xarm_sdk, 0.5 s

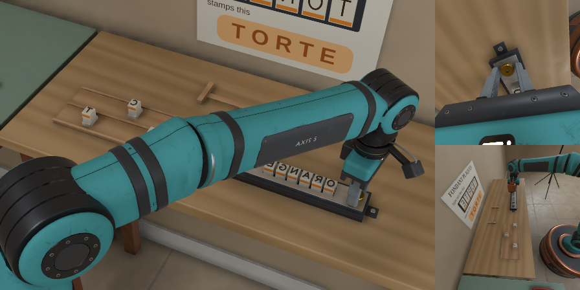R 657 -475 42, 1 0 -100, -96 28 0, 33. Camera -122 -441 897, 67 21 -71, 32 -95 2
arm.set_servo_cartesian([657.2, -475.3, 41.7, -179.7, 0.1, -106.4])
arm.set_gripper_position(252)

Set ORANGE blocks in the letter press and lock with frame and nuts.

arm.set_servo_cartesian([657.4, -475.5, 41.7, -179.7, 0.1, -52.8])
